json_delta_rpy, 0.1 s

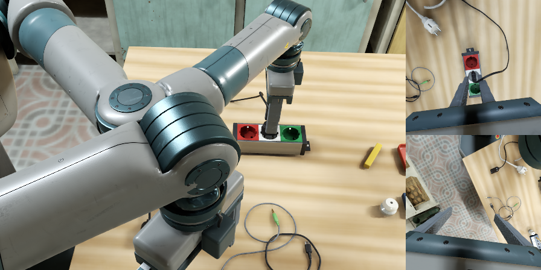R 665 9 252, 0 0 -100, 0 100 0, 128. L 537 448 80, 0 0 -100, -55 84 0, 28. Camera 824 -180 801, -40 53 -75, 80 60 -1

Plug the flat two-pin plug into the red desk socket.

{"left": {"position": {"x": 0.0, "y": 0.1, "z": -2.3}}}
